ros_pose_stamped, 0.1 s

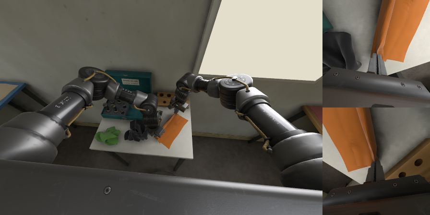R 584 -61 38, 0 9 -100, 55 83 8, 2. L 403 59 38, 0 -9 -100, -55 -83 7, 2. Base. Head 5 55. Camera 122 6 741, 57 5 -82, 9 -100 0
right_pose: {position: {x: 0.5836, y: -0.0606, z: 0.0383}, orientation: {x: -0.286, y: -0.957, z: -0.043, w: 0.013}}
right_gripper: {position: 0.0022}
left_pose: {position: {x: 0.4032, y: 0.0594, z: 0.0377}, orientation: {x: 0.957, y: -0.286, z: 0.015, w: 0.043}}
left_gripper: {position: 0.0022}
base: {forward: 0.0000, left: 0.0000, turn_left: 0.000}
head: {pan: 0.086, tilt: 0.959}

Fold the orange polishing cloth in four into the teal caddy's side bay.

right_pose: {position: {x: 0.5884, y: -0.0543, z: 0.0313}, orientation: {x: -0.287, y: -0.957, z: -0.036, w: 0.010}}
right_gripper: {position: 0.0000}
left_pose: {position: {x: 0.4078, y: 0.0652, z: 0.0307}, orientation: {x: 0.958, y: -0.285, z: 0.012, w: 0.036}}
left_gripper: {position: 0.0000}
base: {forward: -0.0001, left: 0.0000, turn_left: 0.000}
head: {pan: 0.087, tilt: 0.959}
